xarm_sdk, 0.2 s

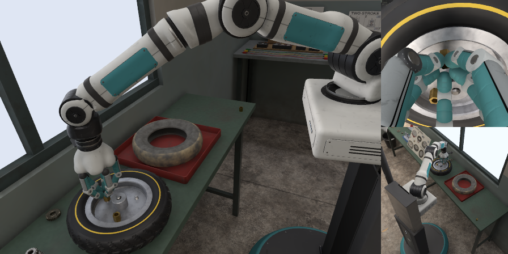R 686 313 108, 0 0 -100, -99 -12 0, 11, tips 0 -13 147, 13 -4 147, 8 11 147, -8 11 147, -13 -4 146. Base. Camera 289 758 611, 26 -82 -51, -96 -26 -6
arm.set_servo_cartesian([685.9, 313.2, 107.9, 179.8, -0.1, -83.2])
arm.set_gripper_position(59)
arm.move_thumb(0.0, -13.0, 146.6)
arm.move_index(12.8, -4.3, 146.8)
arm.move_middle(8.1, 11.1, 146.7)
arm.move_ring(-8.1, 11.0, 146.9)
arm.move_little(-13.4, -4.1, 146.4)
base.move(0.0, 0.0, 0.0)

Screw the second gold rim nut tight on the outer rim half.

arm.set_servo_cartesian([685.6, 313.2, 107.5, 179.8, -0.1, -76.2])
arm.set_gripper_position(5)
arm.move_thumb(0.0, -10.9, 144.6)
arm.move_index(8.6, -2.6, 144.4)
arm.move_middle(5.3, 8.1, 144.3)
arm.move_ring(-5.4, 7.6, 144.4)
arm.move_little(-9.9, -3.2, 144.0)
